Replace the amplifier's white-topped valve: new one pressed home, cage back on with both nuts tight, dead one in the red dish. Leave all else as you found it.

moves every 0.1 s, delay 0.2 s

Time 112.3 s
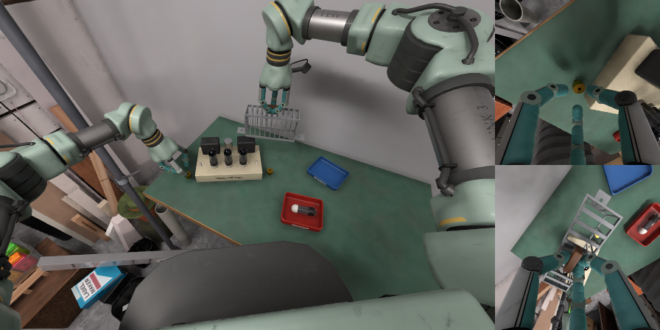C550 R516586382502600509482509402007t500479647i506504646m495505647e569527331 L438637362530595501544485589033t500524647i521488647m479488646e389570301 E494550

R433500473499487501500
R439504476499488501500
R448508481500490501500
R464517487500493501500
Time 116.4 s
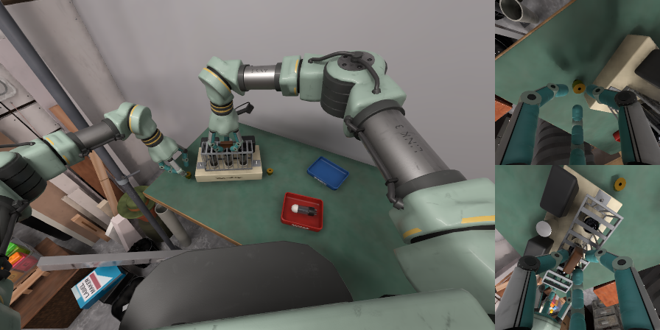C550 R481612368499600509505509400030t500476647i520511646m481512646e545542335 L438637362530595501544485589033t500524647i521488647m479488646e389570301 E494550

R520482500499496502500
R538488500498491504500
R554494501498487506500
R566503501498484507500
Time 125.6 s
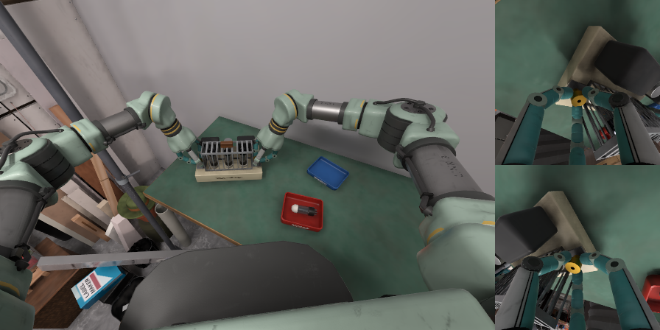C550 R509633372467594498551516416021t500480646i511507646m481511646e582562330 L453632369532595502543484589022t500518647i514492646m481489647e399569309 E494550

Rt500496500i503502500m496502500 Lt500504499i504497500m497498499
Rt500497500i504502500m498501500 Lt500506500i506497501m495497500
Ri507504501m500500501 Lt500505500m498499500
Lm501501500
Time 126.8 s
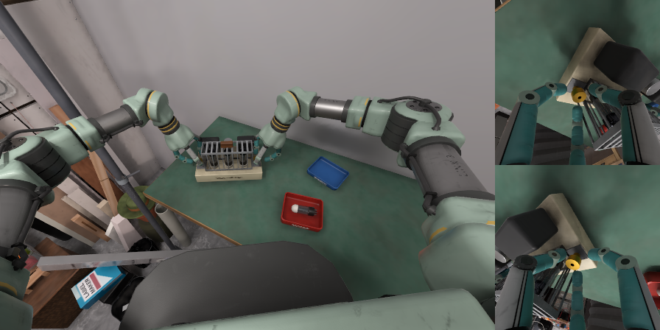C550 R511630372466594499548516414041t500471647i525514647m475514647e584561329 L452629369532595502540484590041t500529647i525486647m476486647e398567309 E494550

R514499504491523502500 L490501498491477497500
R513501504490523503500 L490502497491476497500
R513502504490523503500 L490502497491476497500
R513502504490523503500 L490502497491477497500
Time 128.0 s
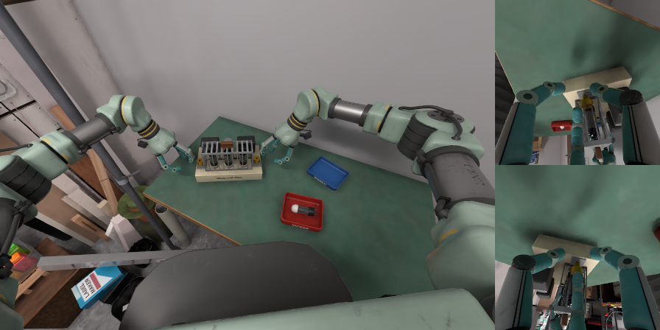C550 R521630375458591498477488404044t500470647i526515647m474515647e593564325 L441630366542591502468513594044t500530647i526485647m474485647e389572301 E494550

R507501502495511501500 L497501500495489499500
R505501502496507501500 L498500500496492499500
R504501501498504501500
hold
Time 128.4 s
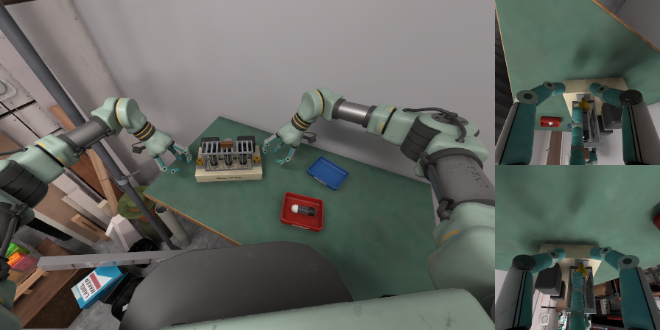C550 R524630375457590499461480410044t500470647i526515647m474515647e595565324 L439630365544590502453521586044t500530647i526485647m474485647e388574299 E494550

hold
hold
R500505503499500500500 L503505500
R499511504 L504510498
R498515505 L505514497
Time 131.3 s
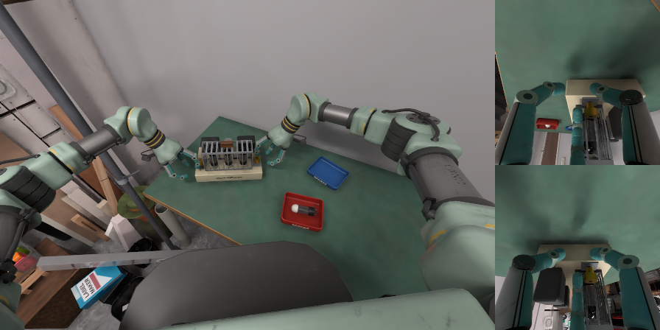C550 R516635377457590497460478411044t500470647i526515647m473515646e588567327 L446635363544590502451522584044t500530647i526485647m474485647e391577300 E494550

R504501479m503503500 L498499523m499504500
R490501482 L513499521m496507500
R482502486m500506502 L522500516m492507501
R489503484m496509503 L515501516m488504503
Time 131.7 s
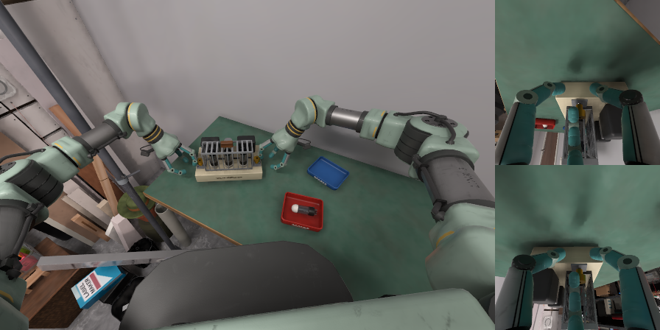C550 R519635372457590498459478412042t500470647i526515647m474508645e593567324 L443635368544590502451522584043t500530647i526485647m480480646e393576302 E494550

R503504481m490513506 L500502517m487498504
R518505490m485517507 L483501509m492495503
R527502508m494507502 L475500494m500497500
R522501527m500500499 L482500475m503498500
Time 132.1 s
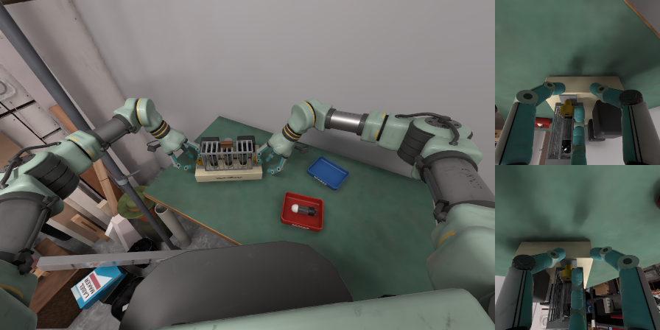C550 R517635366456590498459478411043t500470647i526515647m476514647e596567323 L445635374544590502451522584045t500530647i526485647m471488647e399575307 E494550

R509500538m502496499 L494500463m503499499
R491500539 L512499463
R479500531 L525500471
R479500511 L525499491
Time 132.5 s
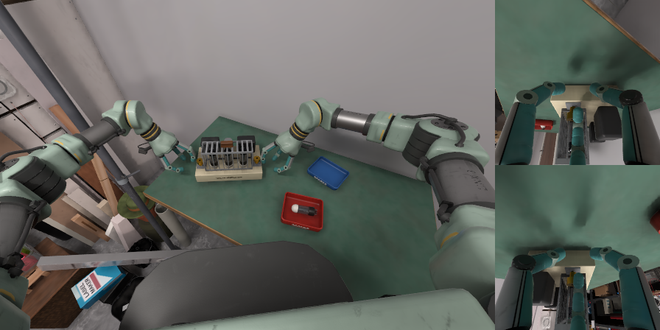C550 R522635372456590497459478411045t500470647i526515647m473517647e595567323 L440635369544590502451522584045t500530647i526485647m473485647e392575302 E494550

R488500494 L516500508
R504500485 L500499517
R515500484 L490500518
R513501482 L490499520
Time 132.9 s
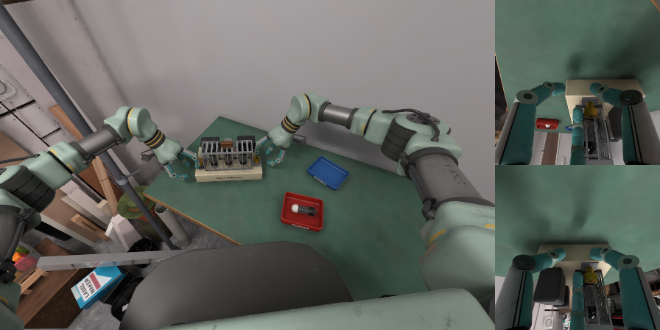C550 R516635377457590497460478411044t500470647i526515647m474515647e587567327 L446635363544590502451522584044t500530647i526485647m474486647e390577299 E494550

R504501479m502504500 L499499523m498504501
R490502481 L513499520m497504501
R482502485 L522500515
R489503484m495510503 L515501516m490501502
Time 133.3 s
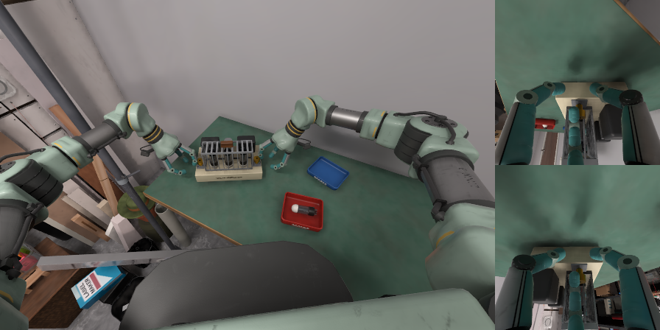C550 R519635372457590498459478412042t500470647i526515647m474508645e593567324 L443635368544590502451522584043t500530647i526485647m480481646e393576302 E494550

R501504480m490513506 L502502519m485499504
R509504483m485514507 L494502518m485495504
R511501490m494505502 Lm495498501
Rm500499499 Lm502498500
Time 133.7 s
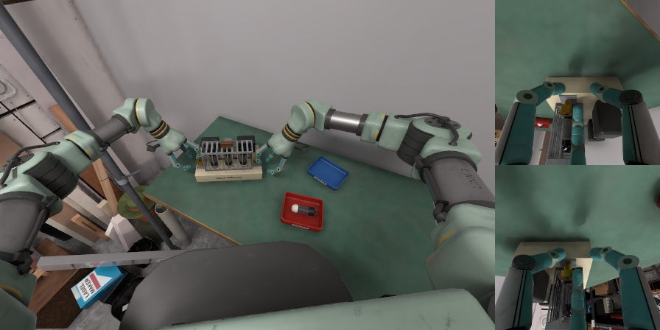C550 R516635366456590498459478411043t500470647i526515647m475515647e596567323 L446636374544590502451522584044t500530647i526485647m473487647e400575308 E494550

Rm502496499 Lm504499499
hold
hold
R512501509 L492500493m501500500
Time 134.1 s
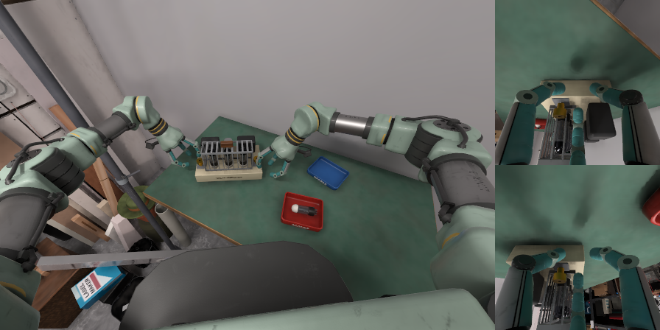C550 R518635364457590498459478411045t500470647i526515647m473516647e597567322 L444635376544590502451522584045t500530647i526485647m473485647e401574308 E494550

R520501519 L485500483
R519501532 L485500470
R509500540 L495500462
R491500539 L512499463
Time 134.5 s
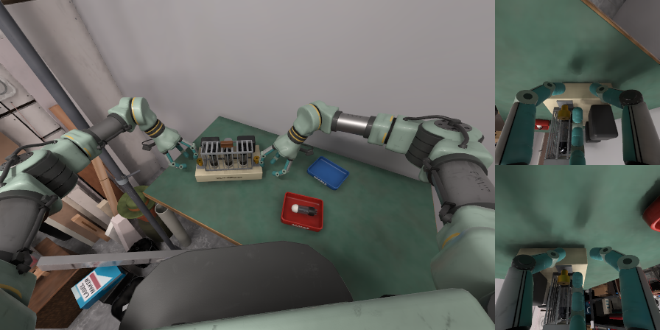C550 R521636367457590497459478411044t500470647i526515647m474515647e598567322 L441636373544590502451522584044t500530647i526485647m474485647e398574307 E494550

R479500531 L525500471
R478500512 L525499490
R488500494 L516500508
R504500485 L500500517
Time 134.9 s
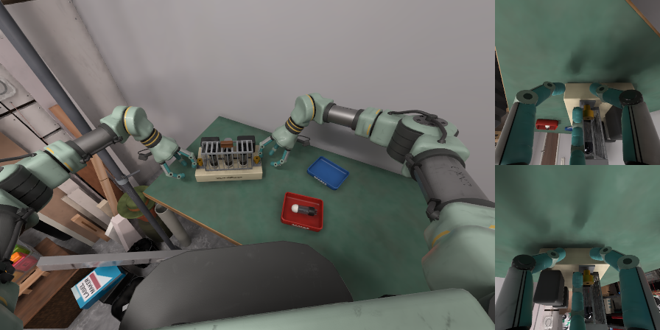C550 R519635378456590497460478411044t500470647i526515647m474515647e589567326 L444636362544590503451521584044t500530647i526485647m474485647e389576299 E494550

R515501484 L490500518
R513501481 L491499520
R504502478m503503500 L499499523m498504500
R490502481m502504500 L513499521m496507500
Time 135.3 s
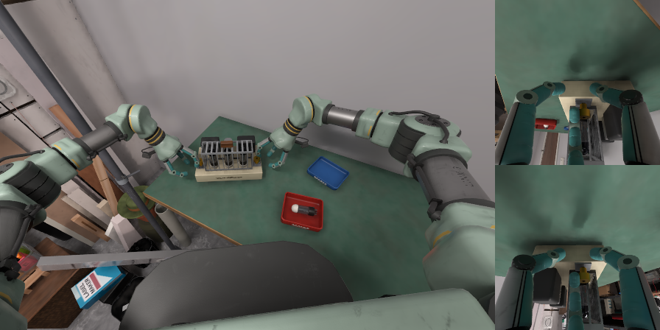C550 R519635374457590498459478411045t500470647i526515647m471510647e590567326 L444636366544590502451522584045t500530647i526485647m477480647e391576301 E494550

R482502486m500507501 L522500515m492506501
R490503485m496510502 L515501516m490502503
R503504481m491514505e510497495 L500501517m488498504
R519504491m487514506 L483501509m491495503
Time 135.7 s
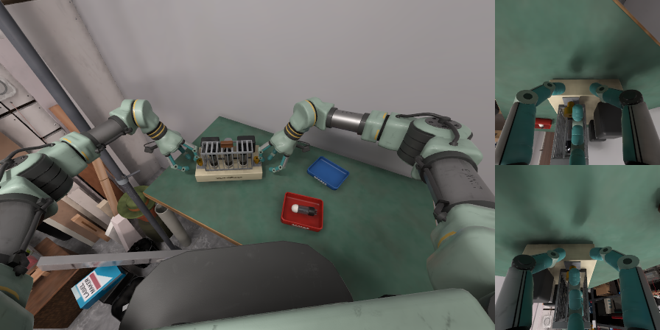C550 R517635369456590498459478412035t500470647i526515647m484505641e594567324 L446635372544590502451522584039t500530647i526485647m479491644e396575305 E494550

R527501508m495505502 L476499494m499497500
R522501527m500498500 L482500475m503498499
R509501538 L494500464e464508470
R491500539 L512500463e473511475
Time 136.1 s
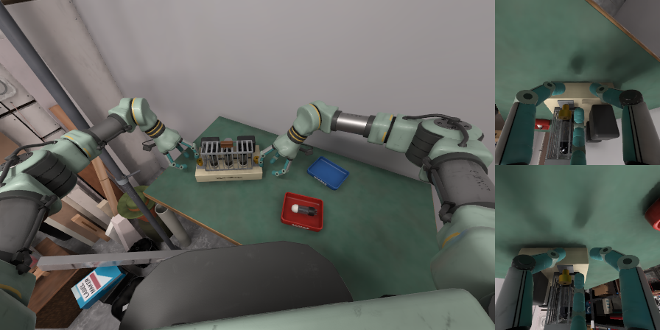C550 R522636368457590498459478411046t500470647i526515647m473519647e597566322 L440636372544590502451522584046t500530647i526485647m472485647e395575304 E494550

R479500531m501498499 L524499471
R479500511 L525499490m501500500
R488500494 L515499508
R504500485 L500499517
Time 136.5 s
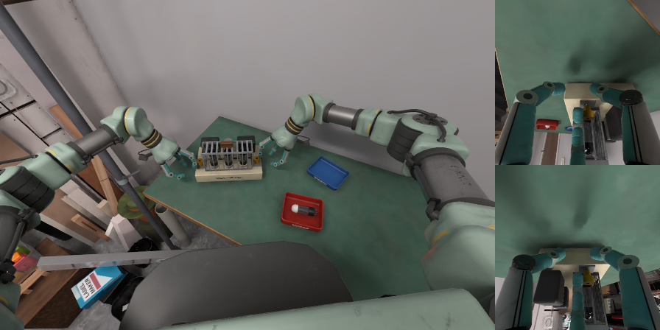C550 R517636378456590497460477411044t500470647i526515647m474515646e587567327 L445636362544590502451522584045t500530647i526485647m473485647e389578298 E494550

R515500484 L490499518
R514501481 L490499520
R504501479m502504501 L499499523m499504500
R490501482 L513500521
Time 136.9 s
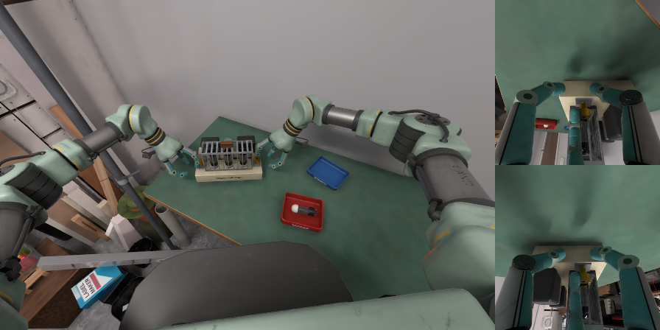C550 R519636373457590498459478411044t500470647i526515647m472510646e592567325 L443636366544590502451522584045t500530647i526485647m477480646e392577301 E494550

R482502486m500507502 L522500515m495503501
R489503484m496509503 L514501516m490501502
R503504482m491513505 L500502517m486499504
R520503492m487510504 L485502509m487495504
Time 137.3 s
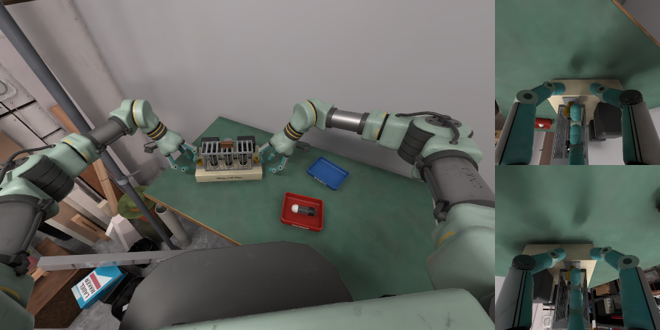C550 R517635369456590498459478412036t500470647i526515647m484508643e594567324 L445635372544590502451522584038t500530647i526485647m483490643e396576305 E494550

R528501508m496502500 L476500494m496498501
R522501526m499497499 L482500475m502499500
R510501538m501496499 L494500463m504499499
R491500539 L512500463
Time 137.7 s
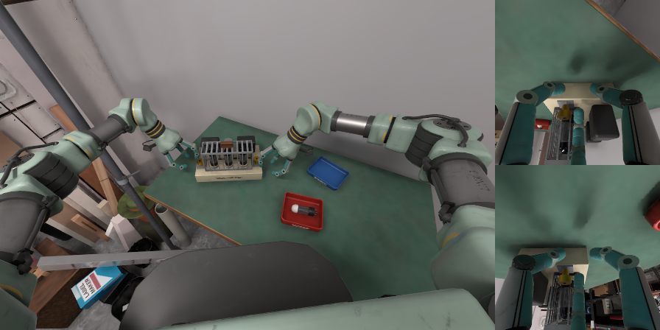C550 R521636367456590498459478411046t500470647i526515647m473519647e597567322 L441636373544590502451522584046t500530647i526485647m470485647e398575306 E494550

R479500531 L525500471
R478500511 L525499490
R488500494 L516499508
R504500485 L500499517
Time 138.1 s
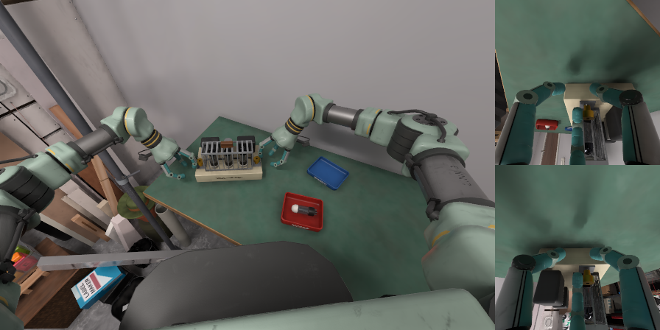C550 R517636378456590497460477411044t500470647i526515647m473516647e587567327 L445636362544590502451522584045t500530647i526485647m474485647e389578299 E494550

R515500484 L490499519
R514501482 L490499520
R504501479m502503500 L499499523m498504501
R490501482 L514499520m495507501
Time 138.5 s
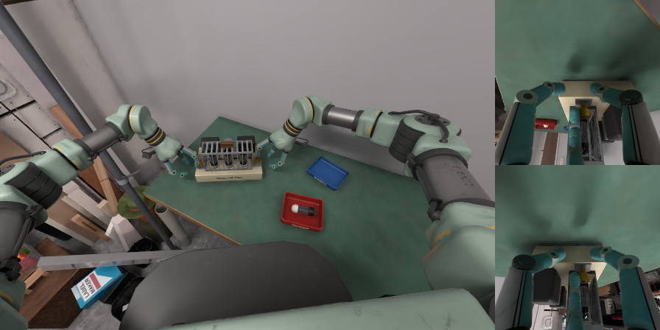C550 R519636374457590498459478411044t500470647i526515647m472510646e592567325 L443636367544590502451522584044t500530647i526485647m478480646e392576301 E494550

R482502486m500506501 L522500515
R489503484m497509503 L514501516m490502502
R502504480m491513506 L501502519m488497503
R509504482m486515507 L492501517m491495503
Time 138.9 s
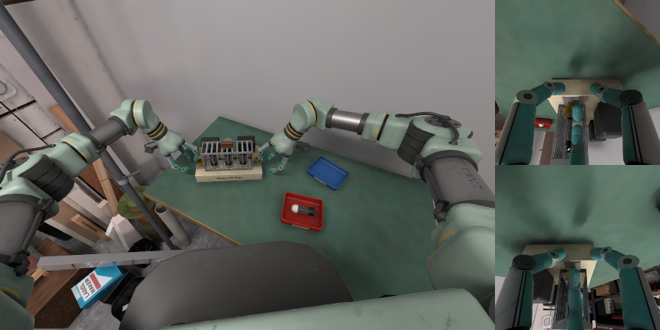C550 R517635369456590498459478412035t500470647i526515647m484505641e594567324 L446636372544590502451522584039t500530647i526485647m480491644e396576305 E494550

R511501490m494505502 L493499512m499498501
Rm500499499 Lm503498500
Rm502496499 Lm504499499
hold
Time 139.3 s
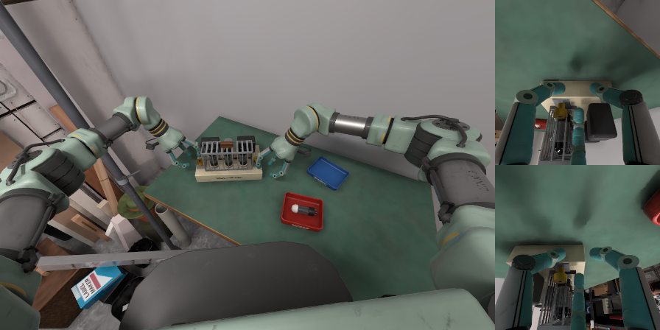C550 R518636364456590498459478411046t500470647i526515647m472519648e597567322 L444636376544590502451522584046t500530647i526485647m471486648e401575308 E494550

hold
R512501509 L493500493
R519501518 L485500483
R519501532 L485500470
R509500540 L495499462
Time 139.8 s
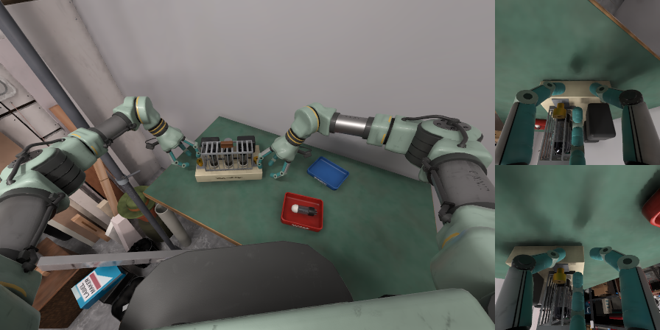C550 R519636364457590497460478411044t500470647i526515647m474516647e597567322 L444636376544590502451522584044t500530647i526485647m474485647e401575308 E494550

R491500540 L512499463
R479500531 L525500471
R478500511 L525500490
R488500494 L516500508
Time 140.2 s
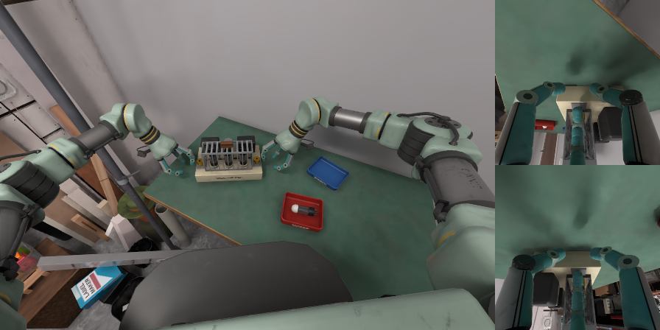C550 R521636376456590497460478411044t500470647i526515647m474515647e589567326 L441636364543590503450521584044t500530647i526485647m474485647e389577299 E494550

R504500485 L500499517
R515500484 L490499518
R513501481 L490499520
R504501478m502504500 L499499523m498504500
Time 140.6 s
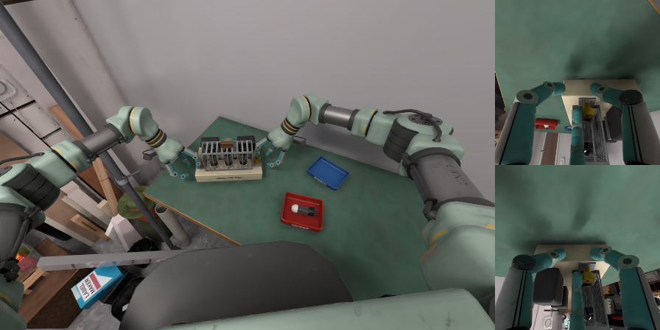C550 R517636376457590498459478411044t500470647i526515647m473512647e588567327 L446636364544590502451522584044t500530647i526485647m476483647e391577301 E494550

R490502481 L513499520m496507500
R482502486m499507501 L522500515m492506501
R489503485m496509502 L514501516m490502503
R503503482m491513504 L499501518m489497503
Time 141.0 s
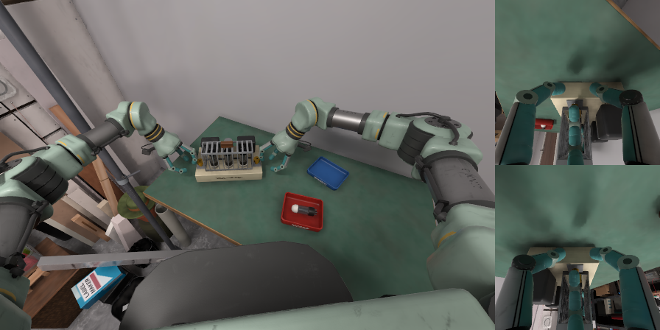C550 R519635370456590498459478412040t500470647i526515647m477507645e594567324 L443636370544590502451522584040t500530647i526485647m482484644e395575304 E494550

R519503492m487511505 L483500509m493495503
R528501507m496503502 L476499494m500498500
R522501526m500498500 L482500475
R510500538 L494500464m503499499
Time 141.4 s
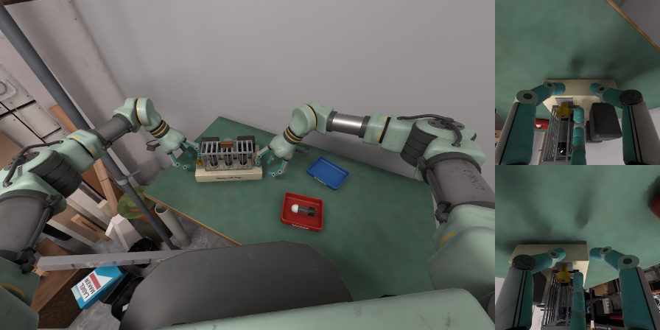C550 R518636365456590498459478411045t500470647i526515647m474518647e596567323 L444636375544590502451522584046t500530647i526485647m471487647e400575307 E494550

R491500539m501497499 L512500463
R479500531 L525499471
R478500511 L525499490
R488500494 L516499508
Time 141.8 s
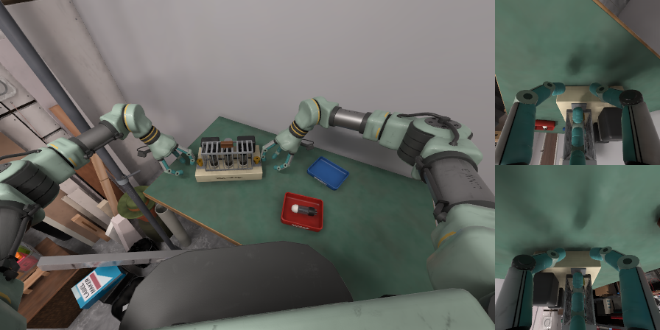C550 R521636376456590497460478411044t500470647i526515647m473516647e589567326 L441636364544590502451522584045t500530647i526485647m473485647e389576299 E494550

R504500486 L500500517
R515500484 L490500518
R513501481m502503500 L490499520
R504502478m503503500 L498499523m499504500
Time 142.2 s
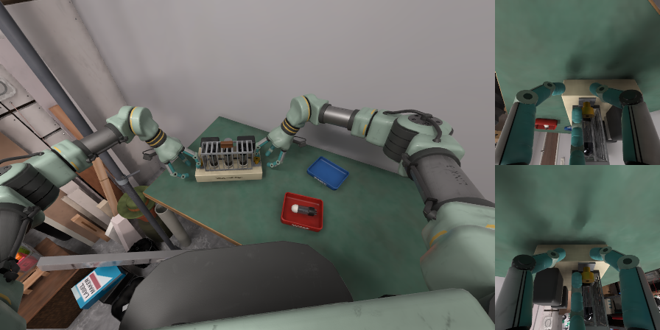C550 R517636376457590498459478411044t500470647i526515647m472512646e588567326 L446636364544590502451522584045t500530647i526485647m475482647e391577301 E494550

R490502481m503504501 L513499521m497508501
R482502486m501507502 L522500515m493507502
R490503485m497510503e499498501 L515501516m491503503
R503504482m492514505 L499501517m489498503
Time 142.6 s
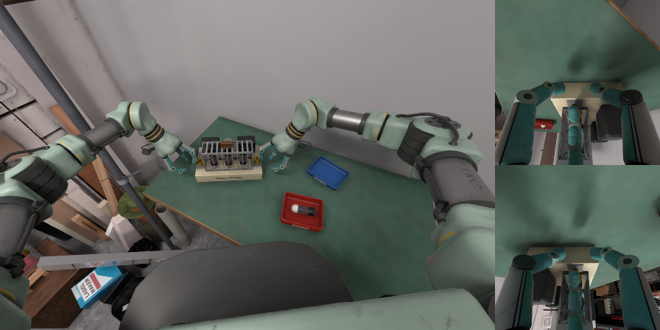C550 R518635370456590498459478412039t500470647i526515647m479506643e594567324 L444636371544590502451522584039t500530647i526485647m482486645e396575305 E494550

R519503492m488512505 L483500509m492496502
R528501508m496503501 L476499494m499497500
R522500527m499497499 L482500475
R510500539 L494500464m503498499
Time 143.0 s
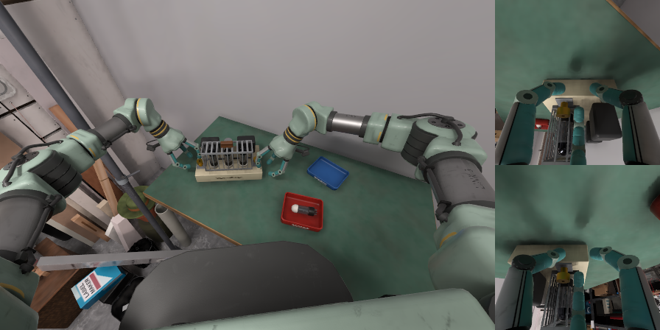C550 R519636365456590498459478411046t500470647i526515647m474520648e597566322 L443636375544590502451522584045t500530647i526485647m471487647e398574306 E494550

R491500539 L512500463e472511474
R478500531 L525500471
R478500511 L525499490
R488499494 L516499508
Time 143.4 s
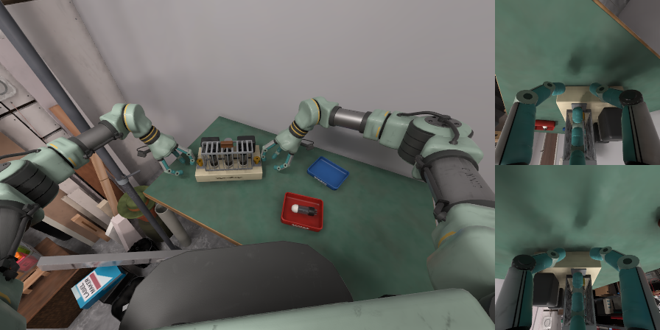C550 R522636375456590497460478411044t500470647i526515647m474516647e592567325 L440636366544590502451522584045t500530647i526485647m474485647e390576300 E494550

R504499485 L500499518
R515500484 L490499519
R513501482m502503500 L490499521
R504501479m503503500 L498499523m499504500
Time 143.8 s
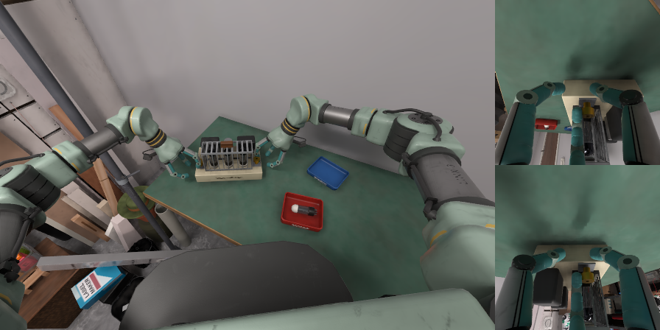C550 R517636376457590497459478411044t500470647i526515647m472512646e588567327 L446636364544590502451522584044t500530647i526485647m475483646e391577300 E494550

R490501481 L514499520m497505501
R482502485m502509502 L522500515
R490503484m498512503 L515501516m490503503
R502503480m491514505 L501502519m486500504
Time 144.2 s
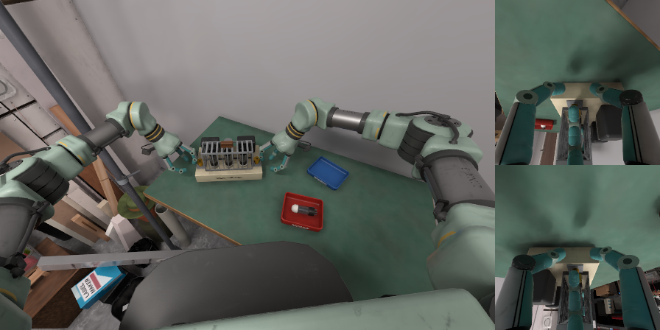C550 R519636370456590498459478412040t500470647i526515647m477506644e594566324 L443636370544590502451522584041t500530647i526485647m482483645e395576304 E494550

R511502484m489509504 L493501517m487497503
Rm496500501 Lm497498500
R506500497m499497500 L498499505m502497500
Rm501496499 Lm504498499
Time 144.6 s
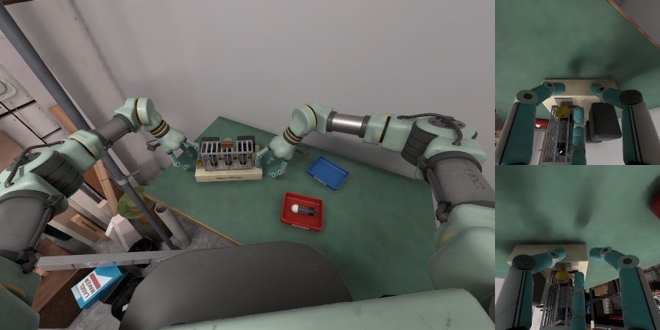C550 R517636365457590498459478411045t500470647i526515647m474519647e596567323 L445636375544590502451522584045t500530647i526485647m471488648e401575308 E494550

hold
hold
R511501509 L492500493m501500500
R519501519 L485500483
